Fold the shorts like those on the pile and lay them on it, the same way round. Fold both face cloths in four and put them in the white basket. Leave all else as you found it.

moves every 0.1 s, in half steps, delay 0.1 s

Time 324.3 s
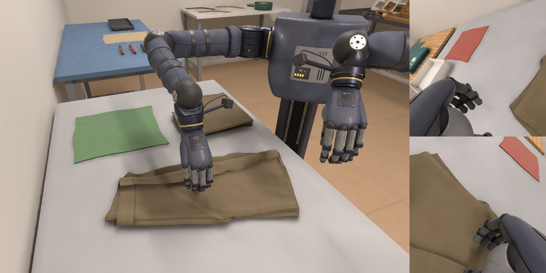C534 R498625384495598517528518406043t515517624i521576625m504576625r488576621l473578609e460561471 L570589367500600500527500596047t515485625i521422626m504422625r487422621l472420609e658541386

R494522514 L504496488
R494514520
R494504526
R494500528
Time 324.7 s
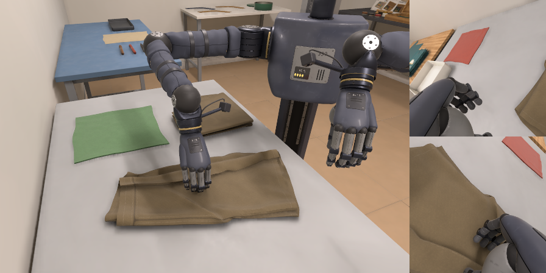C534 R496628388495598517528517406043t515517624i521576625m504576625r488576621l473578609e459562475 L570589365500600500528500596047t515485625i521422626m504422625r487422621l472420609e659542386

R492500528
R492500526e494494526
R492500526
R492500526
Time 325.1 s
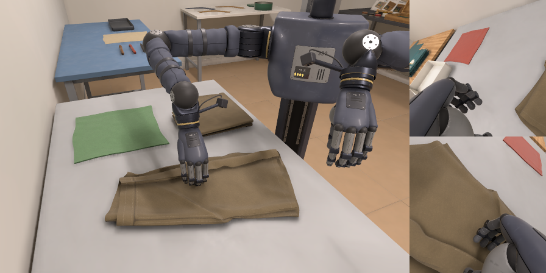C534 R495628394495599517528517406043t515517624i521576625m504576625r488576621l473578609e458562480 L570589365500600500528500596047t515485625i521422626m504422625r487422621l472420609e659541386

R492500528
R492498528
R492500526
R492500526
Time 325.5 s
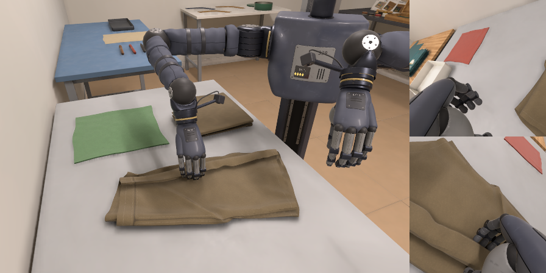C534 R493628400495598517528517406043t515517624i521576625m504576625r488576621l473578609e457562487 L570589366500600500528500596047t515485625i521422626m504422625r487422621l472420609e659541386

R494500526
R492500528
R492500528
R492500526
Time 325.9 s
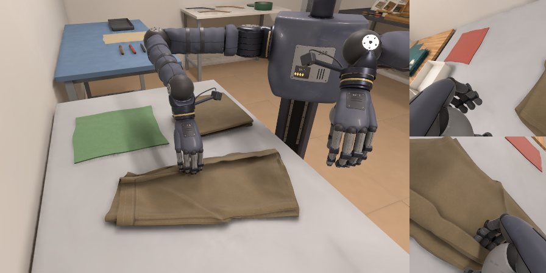C534 R491628405495598517528517406043t515517624i521576625m504576625r488576621l473578609e456563493 L570589365500600500528500596047t515485625i521422626m504422625r487422621l472420609e659541386

R494500526
R494500526
R492500528
R492500528
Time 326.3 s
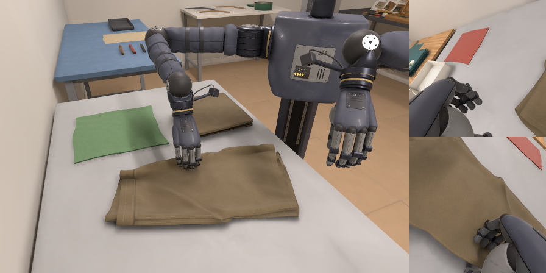C534 R489628411495598517528517406043t515517624i521576625m504576625r488576621l473578609e456563499 L570589365500600500528500596047t515485625i521422626m504422625r487422621l472420609e659541386

R494500528
R492500526
R492498526
R494494526
